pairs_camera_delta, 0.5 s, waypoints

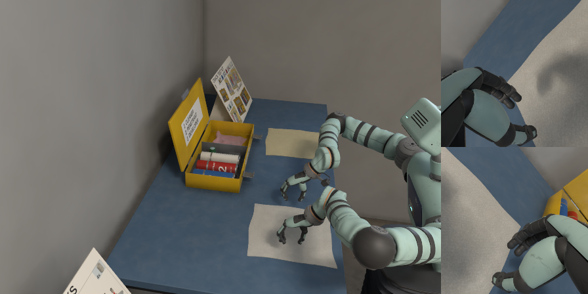R 266 187 1484, -2 87 49, -98 -11 15, 35, tips 13 15 104, 18 63 105, 3 63 105. L 227 295 1288, -2 87 49, 98 11 -15, 36, tips 13 -15 104, 18 -64 105, 3 -64 105. Base. Camera 946, 2 -87 -49

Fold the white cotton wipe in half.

R: position x=+1 y=+41 z=+23 rotation rx=-0.1 ry=+0.1 rz=-0.1 grip=+1 thumb thumb_x=+0 thumb_y=+0 thumb_z=+0 index index_x=+0 index_y=+0 index_z=+0 middle middle_x=+0 middle_y=+0 middle_z=+0 | L: position x=+1 y=+44 z=+23 rotation rx=+0.1 ry=+0.0 rz=+0.0 grip=+1 thumb thumb_x=+0 thumb_y=+0 thumb_z=+0 index index_x=+0 index_y=+0 index_z=+0 middle middle_x=+0 middle_y=-1 middle_z=+0 | base forward=+0 left=+0 turn_left=+0.0
